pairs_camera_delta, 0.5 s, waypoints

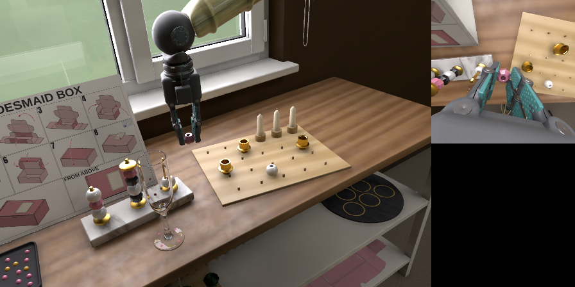R -66 -26 790, 9 86 51, 97 -18 14, 25. Camera 1286, -8 -86 -51

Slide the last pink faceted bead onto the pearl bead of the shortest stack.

position x=-47 y=+12 z=-46 rotation rx=-1.6 ry=-17.7 rz=-10.4 grip=-11
